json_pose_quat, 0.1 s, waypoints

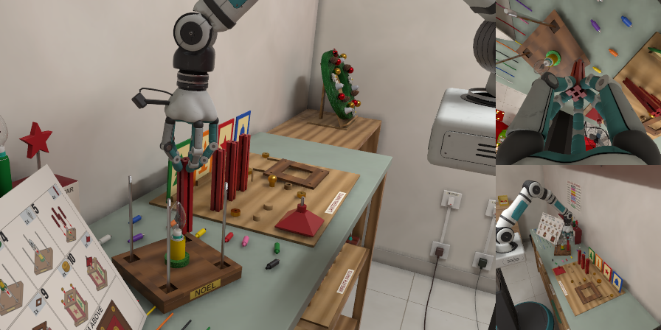R 604 216 201, 1 5 -100, -38 -92 -6, 18, tips 0 -21 147, 16 -5 146, 8 12 146, -9 13 145, -16 -5 146. Base. Camera 145 988 526, 37 -87 -34, -91 -41 6
{"arm": {"position": [0.604, 0.216, 0.201], "rotation": [0.028, -0.980, 0.196, -0.002], "gripper": 0.018, "thumb": [0.000, -0.021, 0.147], "index": [0.016, -0.005, 0.146], "middle": [0.008, 0.012, 0.146], "ring": [-0.009, 0.013, 0.145], "little": [-0.016, -0.005, 0.146]}, "base": [0.000, 0.000, 0.000]}

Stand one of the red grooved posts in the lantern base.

{"arm": {"position": [0.604, 0.216, 0.181], "rotation": [0.029, -0.980, 0.196, -0.004], "gripper": 0.004, "thumb": [0.000, 0.007, 0.128], "index": [-0.015, -0.004, 0.125], "middle": [0.009, -0.007, 0.137], "ring": [-0.011, -0.004, 0.138], "little": [0.015, -0.006, 0.125]}, "base": [0.001, 0.000, 0.000]}
